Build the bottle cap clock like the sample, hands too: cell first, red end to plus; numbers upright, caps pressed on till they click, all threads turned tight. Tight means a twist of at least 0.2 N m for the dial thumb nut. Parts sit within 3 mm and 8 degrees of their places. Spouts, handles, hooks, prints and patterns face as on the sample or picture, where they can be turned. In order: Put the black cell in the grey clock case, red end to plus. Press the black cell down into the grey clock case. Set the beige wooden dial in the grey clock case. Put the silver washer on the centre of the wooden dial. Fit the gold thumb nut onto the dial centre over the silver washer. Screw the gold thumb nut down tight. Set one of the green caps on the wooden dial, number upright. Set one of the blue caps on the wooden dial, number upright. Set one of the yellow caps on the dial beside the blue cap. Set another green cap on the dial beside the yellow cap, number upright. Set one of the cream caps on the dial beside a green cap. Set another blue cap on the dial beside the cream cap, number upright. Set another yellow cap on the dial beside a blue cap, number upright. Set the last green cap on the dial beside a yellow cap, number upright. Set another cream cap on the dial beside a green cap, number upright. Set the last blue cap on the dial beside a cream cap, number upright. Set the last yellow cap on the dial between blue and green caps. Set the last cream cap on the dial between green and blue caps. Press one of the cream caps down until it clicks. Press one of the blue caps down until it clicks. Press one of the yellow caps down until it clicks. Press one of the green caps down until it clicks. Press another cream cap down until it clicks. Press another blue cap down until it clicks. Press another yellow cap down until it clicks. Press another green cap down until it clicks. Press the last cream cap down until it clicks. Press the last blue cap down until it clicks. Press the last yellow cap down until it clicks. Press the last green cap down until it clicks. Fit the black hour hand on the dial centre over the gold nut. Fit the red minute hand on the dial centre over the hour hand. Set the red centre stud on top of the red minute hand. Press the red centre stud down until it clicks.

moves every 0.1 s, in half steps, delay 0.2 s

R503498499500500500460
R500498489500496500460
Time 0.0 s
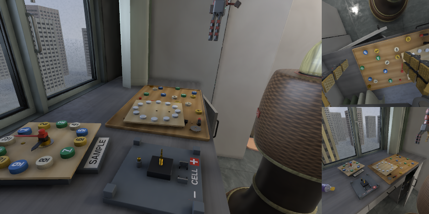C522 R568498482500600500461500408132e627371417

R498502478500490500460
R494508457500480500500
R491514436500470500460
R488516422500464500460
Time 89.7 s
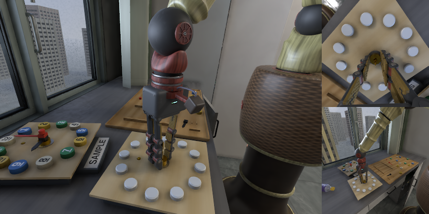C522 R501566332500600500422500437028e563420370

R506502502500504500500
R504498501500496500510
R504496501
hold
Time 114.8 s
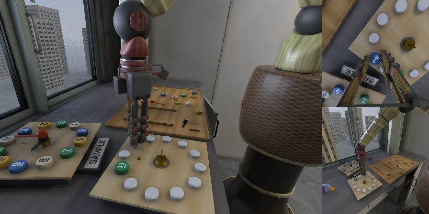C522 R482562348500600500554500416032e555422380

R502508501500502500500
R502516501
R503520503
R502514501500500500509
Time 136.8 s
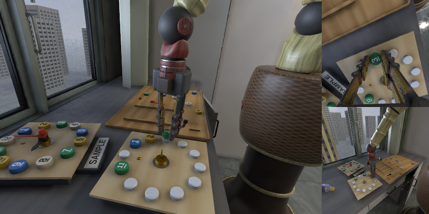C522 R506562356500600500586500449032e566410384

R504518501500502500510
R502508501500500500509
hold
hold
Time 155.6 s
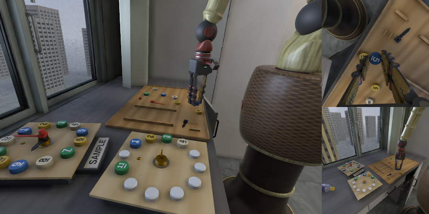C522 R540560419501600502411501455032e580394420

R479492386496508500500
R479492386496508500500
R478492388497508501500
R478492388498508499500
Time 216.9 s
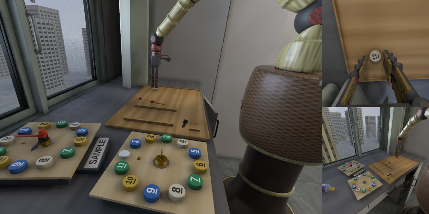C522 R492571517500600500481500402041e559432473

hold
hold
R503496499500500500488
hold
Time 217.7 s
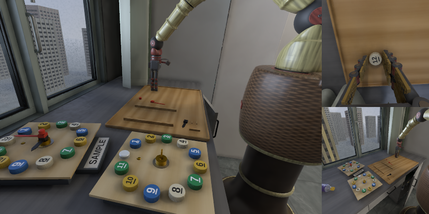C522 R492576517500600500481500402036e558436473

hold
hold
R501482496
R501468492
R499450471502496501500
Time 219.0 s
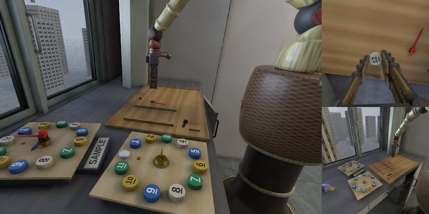C522 R489564487500600501502501400031e558420457

R494492386498474499500
R494490387500474500500
R493490389499474502500
R494490387497474501500
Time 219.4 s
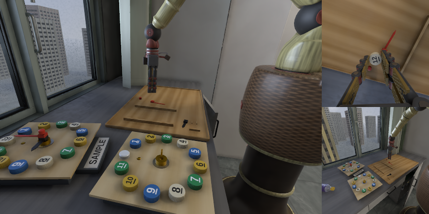C522 R487563463500600501521501402031e557416444

R494490387498474499500
R494492387498474499500
R493492389498474499500
R493490389498476499500
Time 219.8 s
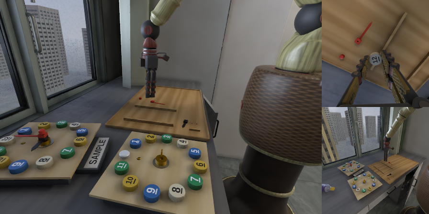C522 R486561439500600501539501408031e556413431

R492490387497476501500
R492490387497474501500
R494490387497474501500
R493490389498474499500
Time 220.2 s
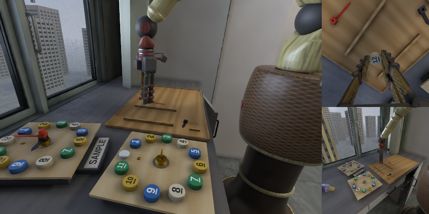C522 R484560416500600501555501416031e555413418

R494492387498474499500
R492492387499474502500
R492490387499474502500
R493488389497474501500
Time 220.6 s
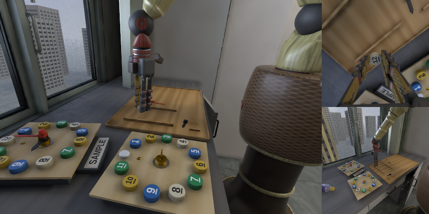C522 R482559392500600501569500428031e555414406

R493490389498474499500
R493492389498474499500
R492490387498476499500
R494492387497476501500
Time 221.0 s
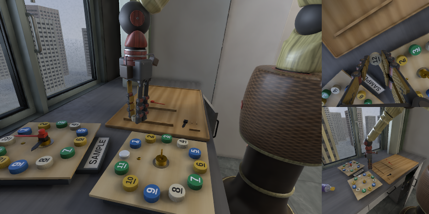C522 R480558369500600501582500442031e555417393

R494496392497476501500
R495504405499478502500
R495512422499482502500
R499518450497488501500
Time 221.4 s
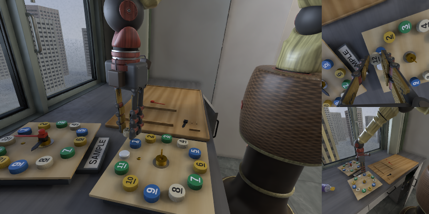C522 R478557346500600501590500457031e554422381

R501518477
R502508494
hold
hold
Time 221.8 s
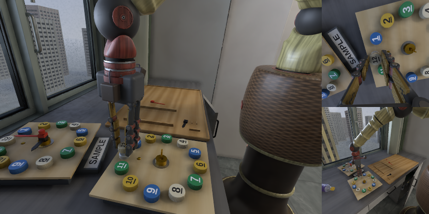C522 R477562336500600500593500464031e553428375

hold
R502498501
hold
R501502503
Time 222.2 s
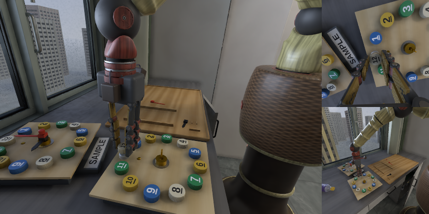C522 R477562336500600500593500464031e553428375

R501510503500502500500
R503516503
R504518501
R504512501500500500509
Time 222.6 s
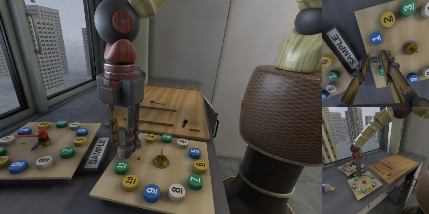C522 R477564336500600500593500463031e553429374

hold
R502496501
hold
hold
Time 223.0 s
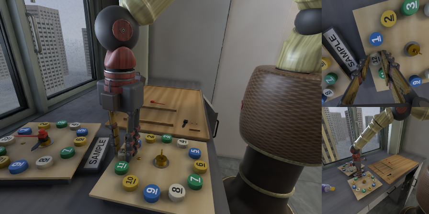C522 R477566336500600500593500463032e552431374

hold
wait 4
R505496504
hold
hold
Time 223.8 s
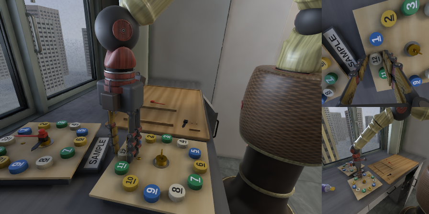C522 R477566336500600500593500463041e552431374

hold
R502486501
R502478501
R503478499
R504484500
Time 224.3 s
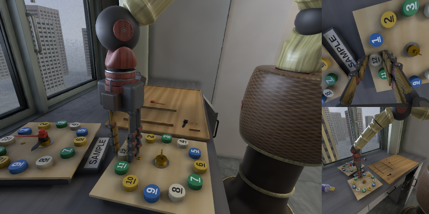C522 R477566337500600500593500463041e552431374

hold
hold
hold
R502496501500500500460
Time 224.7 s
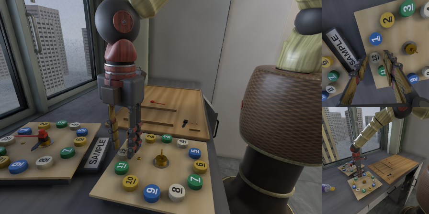C522 R477563337500600500593500463041e553429374

hold
hold
R504496501
hold
hold
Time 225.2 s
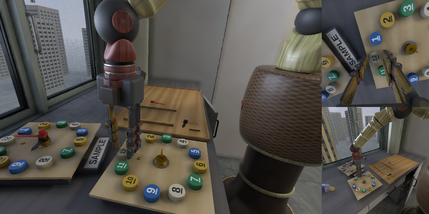C522 R477563336500600500593500463036e553429374

hold
hold
hold
hold
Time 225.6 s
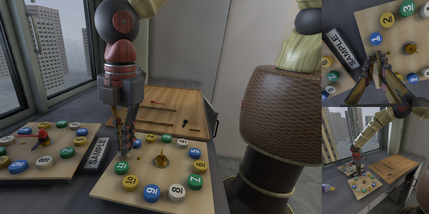C522 R477563337500600500593500463003e553429374

R504502501
R506514502
R509528504
R513538505
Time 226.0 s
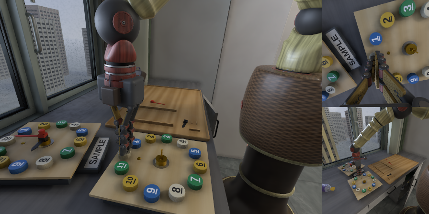C522 R477564337500600500593500463000e553429374

R515544506
R515546506
hold
hold
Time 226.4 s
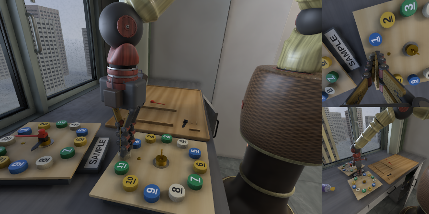C522 R477565337498600499593501463000e552431374

R511526504
R507506503
R507490503
R509478506
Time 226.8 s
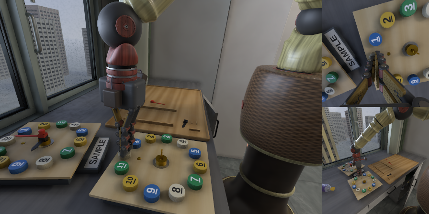C522 R477565337500600500593500463000e552431374

R516474524
R525478545
R531494558
R526506554
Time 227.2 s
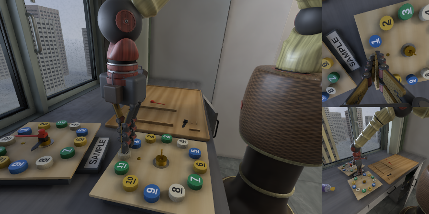C522 R479562339500600500593500463000e554427375

R516518535
R511526515
R510532502
R514540503
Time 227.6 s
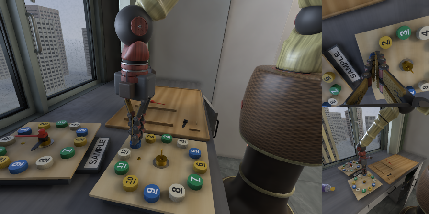C522 R483564348500600500593500463000e555423380

R516542504
hold
hold
R511524504
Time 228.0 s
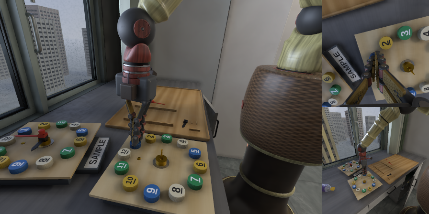C522 R483565348498600499593501463000e554424380

R507504503
R507490503
R511478504
R526474515
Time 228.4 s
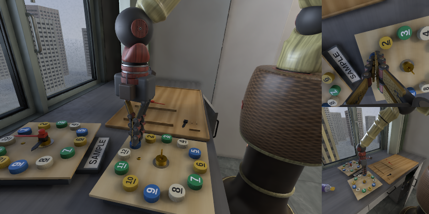C522 R483565348500600500593500463000e554424380

R542480525
R553496534
R547506532
R530516521
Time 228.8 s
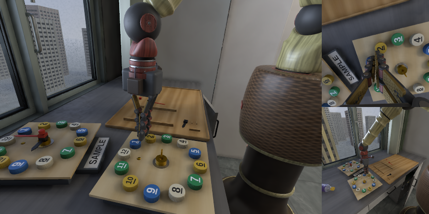C522 R489562352500600500593500463000e558419382

R516524509
R509532504
R513538505
R513540505
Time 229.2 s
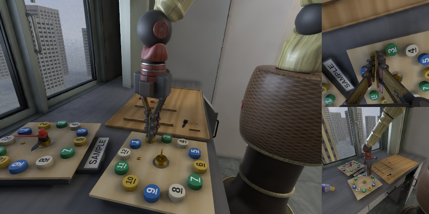C522 R493564355500600500593500463000e559417383

R513540505
hold
hold
R509522504
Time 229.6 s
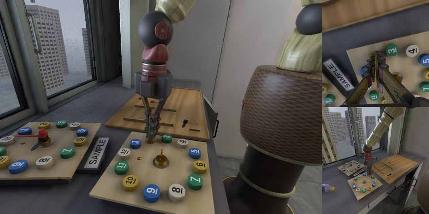C522 R493565355499600499593501463000e559418383

R507504503
R507490503
R512478503
R531476504
R550482505
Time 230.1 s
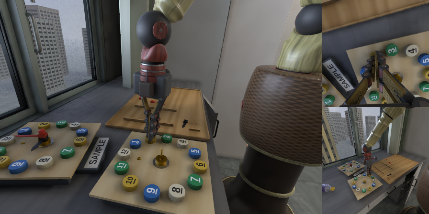C522 R493565355500600500593500463000e559417383

R561496505
R555504503
R538516502
R519524501
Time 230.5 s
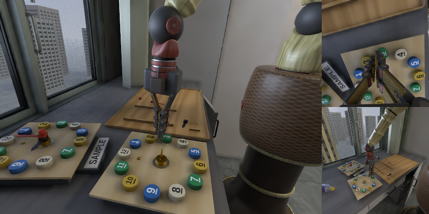C522 R501562356500600500593500463000e564412384

R509528504
R509534504500500500500
R511534504
hold
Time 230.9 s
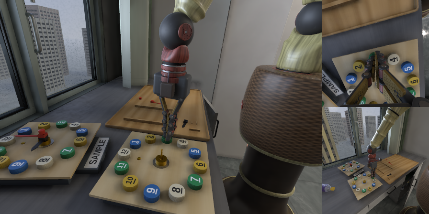C522 R506565356500600500593500463000e565412383

hold
R509520504
R507504503
R506490502
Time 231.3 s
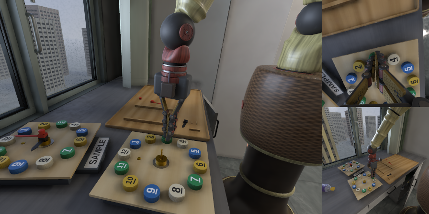C522 R506565356499600500593501463000e565412383

R511478500
R527476492
R544482481
R554498474
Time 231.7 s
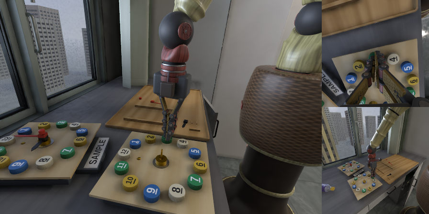C522 R507564356500600500593500463000e566411383

R549506475
R532516485
R515522495
R509526504
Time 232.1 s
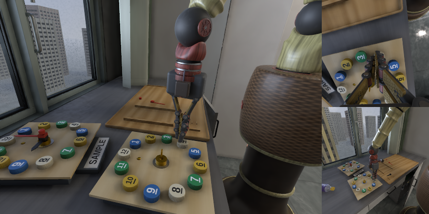C522 R516563351500600500593500463000e571408381

R512532507
R512534507
hold
hold
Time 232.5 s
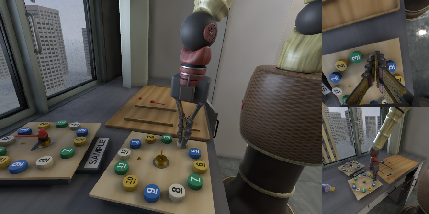C522 R517565350499600499593501463000e571409380

R509518504
R507504503
R506490502
R509478499
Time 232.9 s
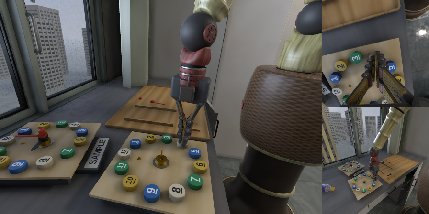C522 R517565350499600500593501463000e570409379

R518476481
R530484463
R533498451
R530508452
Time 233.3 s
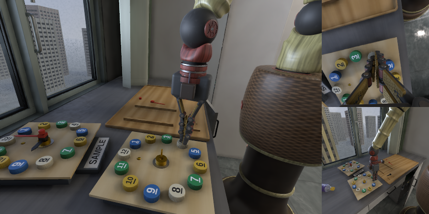C522 R518562349500600500593500463000e572407379

R521516470
R512520492
R509524506
R511530509
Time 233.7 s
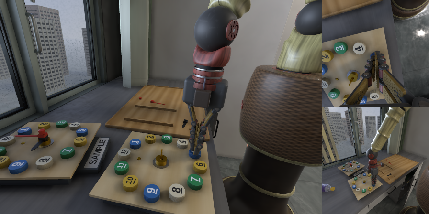C522 R524564340500600500593500463000e575408374

R511532509
hold
hold
R509518506
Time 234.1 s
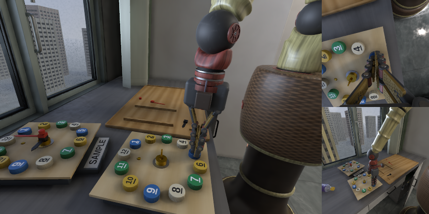C522 R524565340499600499593501463000e574409373

R507504503
R506490502
R507478499
R506476479
